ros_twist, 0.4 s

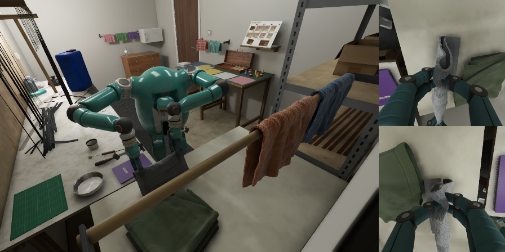R 532 -240 958, 25 6 -97, -93 -26 -26, 0, tips 0 -8 143, 12 9 146, -12 9 146. L 482 -51 958, 30 -13 -94, 93 26 26, 0, tips 0 8 143, 12 -8 146, -12 -8 145. Base. Camera 1133 -182 1554, -80 26 -54, 34 94 -5

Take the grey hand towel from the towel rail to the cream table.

right_twist: {linear: {x: -0.080, y: -0.023, z: -0.073}, angular: {x: -0.03, y: 0.03, z: 0.02}}
right_gripper: {position: 0.000}
right_thumb: {thumb_x: 0.000, thumb_y: 0.000, thumb_z: 0.000}
right_index: {index_x: 0.000, index_y: 0.000, index_z: 0.000}
right_middle: {middle_x: 0.000, middle_y: 0.000, middle_z: 0.000}
left_twist: {linear: {x: -0.080, y: -0.021, z: -0.074}, angular: {x: 0.03, y: 0.06, z: 0.00}}
left_gripper: {position: 0.000}
left_thumb: {thumb_x: 0.000, thumb_y: 0.000, thumb_z: 0.000}
left_index: {index_x: 0.000, index_y: 0.000, index_z: 0.000}
left_middle: {middle_x: 0.000, middle_y: 0.000, middle_z: 0.000}
cmd_vel: {linear: {x: 0.000, y: 0.000}, angular: {z: 0.000}}
